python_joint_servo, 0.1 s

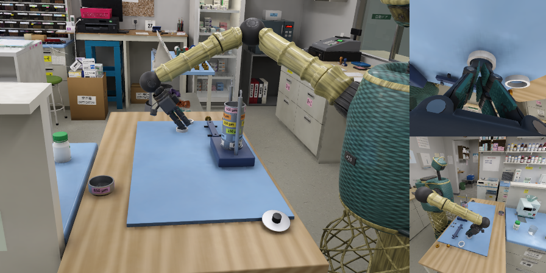R joints 129 46 24 82 -47 -99 12, 672 -528 46, -61 2 -79, -3 -100 0, 7. Torso joints 528. Base. Camera 847 945 581, -17 -91 -37, -99 17 4
arm.servo_j([2.249, 0.809, 0.418, 1.428, -0.828, -1.736, 0.204])
arm.gripper.move(0.007)
torso.move(0.528)
base.move(0.000, 0.000, 0.000)

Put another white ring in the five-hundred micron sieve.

arm.servo_j([2.246, 0.810, 0.417, 1.428, -0.829, -1.730, 0.203])
arm.gripper.move(0.008)
